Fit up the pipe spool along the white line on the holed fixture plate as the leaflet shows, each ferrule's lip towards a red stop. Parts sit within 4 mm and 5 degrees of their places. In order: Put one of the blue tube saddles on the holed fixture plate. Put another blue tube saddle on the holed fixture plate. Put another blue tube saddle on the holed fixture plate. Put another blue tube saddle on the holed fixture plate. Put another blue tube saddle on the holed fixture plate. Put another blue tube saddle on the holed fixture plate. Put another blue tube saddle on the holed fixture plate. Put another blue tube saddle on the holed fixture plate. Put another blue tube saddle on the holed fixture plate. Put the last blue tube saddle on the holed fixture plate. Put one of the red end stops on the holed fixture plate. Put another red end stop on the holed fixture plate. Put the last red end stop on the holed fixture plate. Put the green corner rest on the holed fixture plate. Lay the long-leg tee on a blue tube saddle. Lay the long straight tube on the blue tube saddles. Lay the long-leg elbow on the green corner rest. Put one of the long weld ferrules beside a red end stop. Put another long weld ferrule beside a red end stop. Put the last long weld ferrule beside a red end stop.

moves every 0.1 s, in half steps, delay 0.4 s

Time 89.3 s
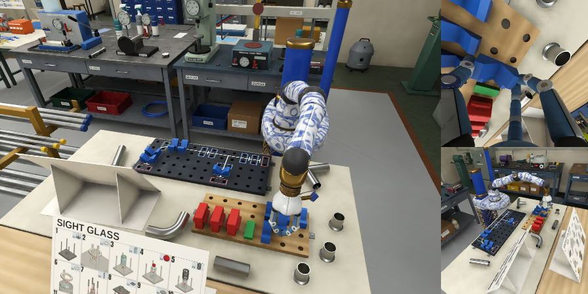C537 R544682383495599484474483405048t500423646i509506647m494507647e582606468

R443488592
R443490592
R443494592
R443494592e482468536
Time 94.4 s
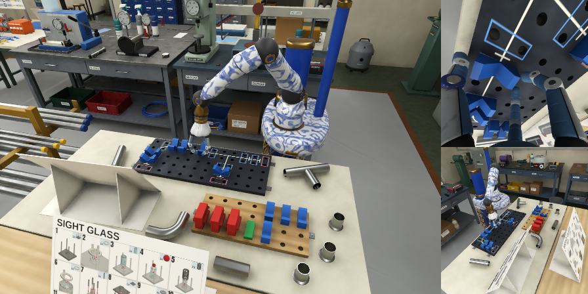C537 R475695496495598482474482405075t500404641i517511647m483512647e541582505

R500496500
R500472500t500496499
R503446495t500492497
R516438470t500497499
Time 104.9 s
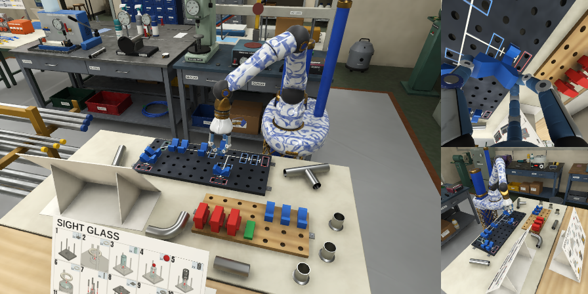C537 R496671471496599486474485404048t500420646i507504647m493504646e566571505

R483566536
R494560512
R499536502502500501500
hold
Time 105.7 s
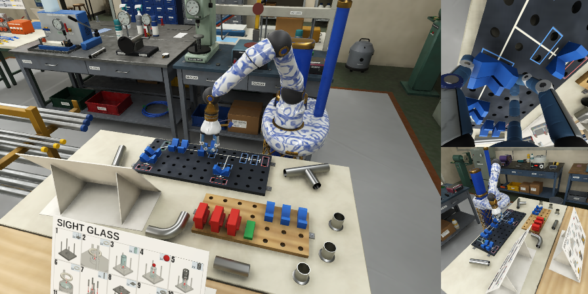C537 R487689493496599486474486404048t500420646i507504647m493504646e553576504

R499504502
R498510499
R500514500
R500516500
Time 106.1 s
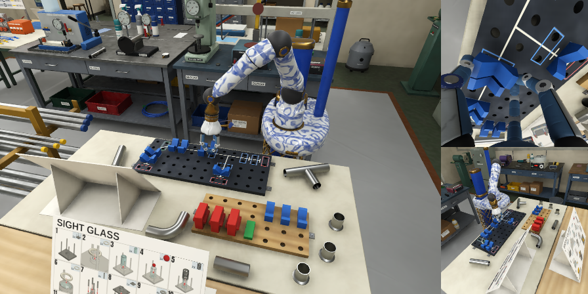C537 R487690493496599487474486404048t500420646i507504647m493504646e553576504

R500514500
R500514500
R500512500
hold
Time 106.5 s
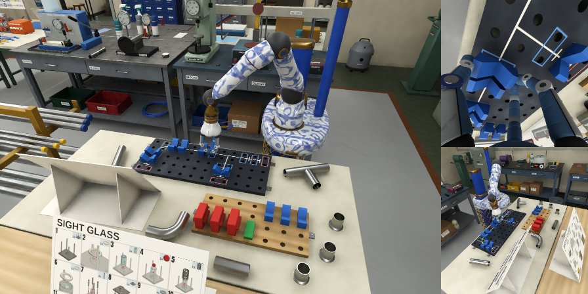C537 R487692493497599488474487404048t500420646i507504647m493504646e551577503

hold
hold
Rt500500501i508505500m492505500
Rt500497501
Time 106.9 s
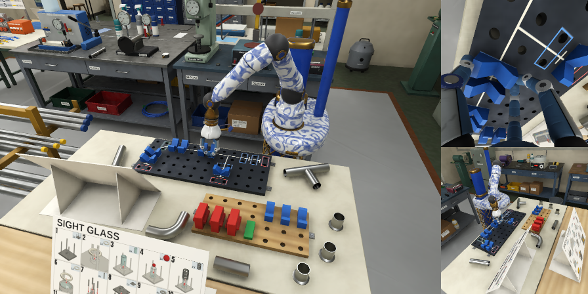C537 R487695493496599488474487404048t500420646i507504647m493504646e550578502

Rt500499501i508504499m492504499
Rt500496499i508504499m492504499
R500502500t500495498i506503501m494503501
Rt500495497i503501501m498501501
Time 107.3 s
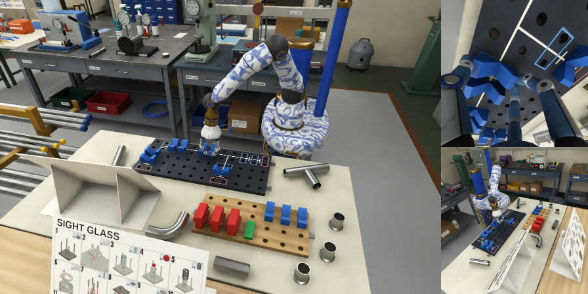C537 R487695493497599488474487404057t500418647i511507646m488507646e550578502

Rt500499498i500500501
Rt500504501
Rt500505502
Rt500504502
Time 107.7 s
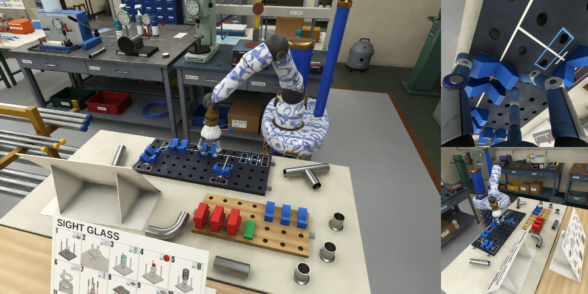C537 R487695493497599488474487404071t500412645i519511646m481511646e550578502

hold
hold
R500472500t500498499
R504448493t500495498e530482507
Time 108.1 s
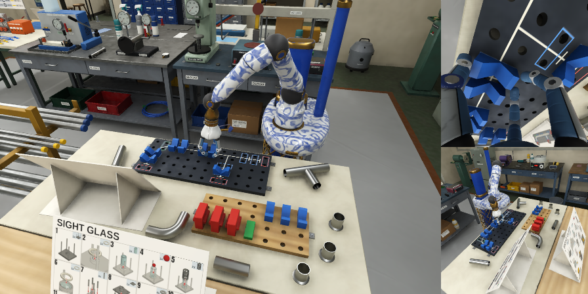C537 R487695493497599488474487404067t500417646i518510647m482510646e550578502

R519448467t500498499
R537464436503500499500t500502501
R548478415t500504501
R555488407503500499500t500503501
R555494407503500499500
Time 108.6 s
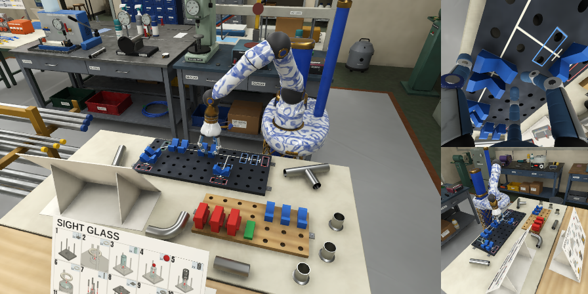C537 R488688492496599488474487404069t500414645i518510647m482510646e555575503

R555496407504500497500
R555496407504500497500
R555498407503500499500e538520461
R555498407503500499500
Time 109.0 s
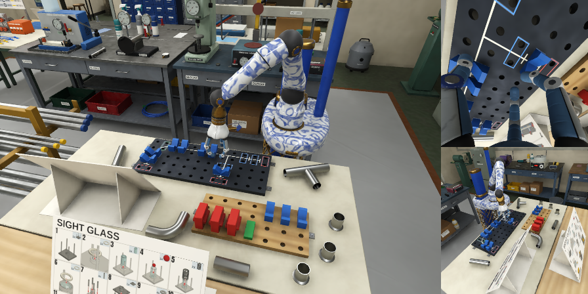C537 R498684474497599490474490404066t500417646i518510647m482510646e565575498

R555500407504500497500
R555500407
R555502407503500499500
R555502407503500499500
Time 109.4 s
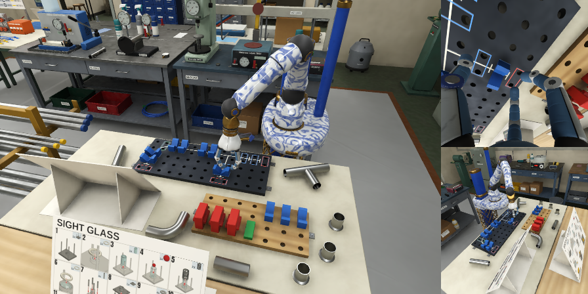C537 R510683454498600493474493404066t500418646i518510647m482510646e573579490

R553504406503500499500
R552504408501500498500
R555506407501500498500e517552457
R554508408501500498500
